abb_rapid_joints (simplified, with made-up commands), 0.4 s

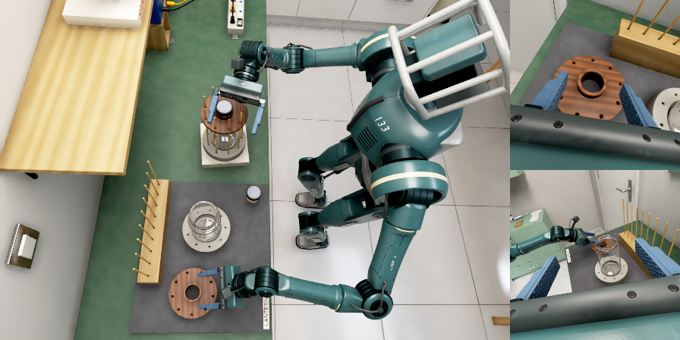R joints 60 13 -34 96 -98 65 -20, 512 72 1206, 20 94 -28, 98 -21 0, 110. L joints 8 54 -5 97 -144 44 23, 564 475 937, 82 11 -56, 13 -99 0, 76. Torso joints 427. Base. Camera 499 523 1972, -6 -39 -92, -100 -4 9
T_ROB_R: MoveAbsJ [59.7,13.5,-34.1,96.0,-98.1,64.7,-20.3], v10, fine, tool0;
T_ROB_R: g_MoveTo 110.0;
T_ROB_L: MoveAbsJ [8.0,54.4,-5.3,96.6,-144.1,44.2,23.3], v10, fine, tool0;
T_ROB_L: g_MoveTo 75.8;
Set_torso [427.2];
Set_base [0.0,0.0,0.0];

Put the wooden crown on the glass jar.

T_ROB_L: MoveAbsJ [14.1,49.4,-10.5,86.8,-145.3,39.6,18.9], v150, fine, tool0;
Set_base [-0.1,0.0,0.0];
